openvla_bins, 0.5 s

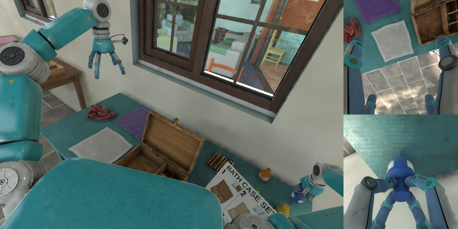R 624 368 797, 13 69 72, 23 -72 65, 20, tips 0 -17 122, 18 0 123, 0 16 122, -15 0 122. L -271 -189 697, -10 79 61, 98 20 -10, 126, tips 0 73 123, 73 0 123, 0 -73 123, -73 0 123. Base. Camera 811, 10 -78 -61

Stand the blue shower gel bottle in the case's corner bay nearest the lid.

128 126 127 128 128 128 9 128 128 128 128 128 128 128 128 128 127 127 129 128 128 128 128 128 128 255 128 128 128 128 128 128 128 128 128 128 128 128 128 128 128
